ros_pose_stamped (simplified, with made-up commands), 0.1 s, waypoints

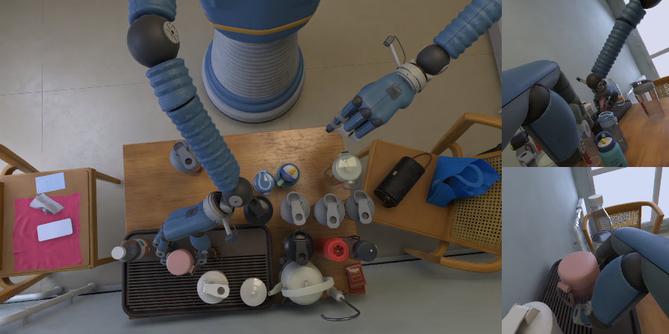R 967 -334 123, 68 -16 -72, -22 -98 0, 58, tips 27 33 198, 37 116 200, 7 118 200, -22 111 194. L 625 150 247, 31 -60 -74, -49 57 -66, 0, tips 37 -70 129, 32 -77 198, 10 -70 119, -18 -64 107. Camera 884 -137 1205, -17 3 -98, 10 99 2
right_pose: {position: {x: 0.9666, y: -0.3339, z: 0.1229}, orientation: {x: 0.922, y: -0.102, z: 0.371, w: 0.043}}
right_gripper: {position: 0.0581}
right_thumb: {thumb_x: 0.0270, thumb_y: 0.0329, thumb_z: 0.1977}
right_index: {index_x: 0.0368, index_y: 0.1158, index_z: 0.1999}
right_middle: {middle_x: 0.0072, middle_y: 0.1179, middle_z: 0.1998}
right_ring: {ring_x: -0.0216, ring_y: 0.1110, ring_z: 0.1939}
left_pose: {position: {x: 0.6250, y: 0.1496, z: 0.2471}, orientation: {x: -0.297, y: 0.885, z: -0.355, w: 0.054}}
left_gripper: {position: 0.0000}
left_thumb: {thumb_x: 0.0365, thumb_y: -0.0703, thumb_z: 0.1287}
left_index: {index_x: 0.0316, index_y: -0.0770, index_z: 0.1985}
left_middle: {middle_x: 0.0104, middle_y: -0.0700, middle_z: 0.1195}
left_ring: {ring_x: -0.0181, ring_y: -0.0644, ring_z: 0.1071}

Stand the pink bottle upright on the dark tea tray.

right_pose: {position: {x: 0.9673, y: -0.3342, z: 0.1229}, orientation: {x: 0.922, y: -0.103, z: 0.371, w: 0.042}}
right_gripper: {position: 0.0453}
right_thumb: {thumb_x: 0.0269, thumb_y: 0.0318, thumb_z: 0.1977}
right_index: {index_x: 0.0369, index_y: 0.1168, index_z: 0.1999}
right_middle: {middle_x: 0.0071, middle_y: 0.1189, middle_z: 0.1998}
right_ring: {ring_x: -0.0216, ring_y: 0.1120, ring_z: 0.1939}
left_pose: {position: {x: 0.6251, y: 0.1491, z: 0.2473}, orientation: {x: -0.296, y: 0.885, z: -0.356, w: 0.058}}
left_thumb: {thumb_x: 0.0376, thumb_y: -0.0706, thumb_z: 0.1286}
left_index: {index_x: 0.0305, index_y: -0.0774, index_z: 0.1986}
left_middle: {middle_x: 0.0104, middle_y: -0.0695, middle_z: 0.1194}
left_ring: {ring_x: -0.0181, ring_y: -0.0644, ring_z: 0.1070}
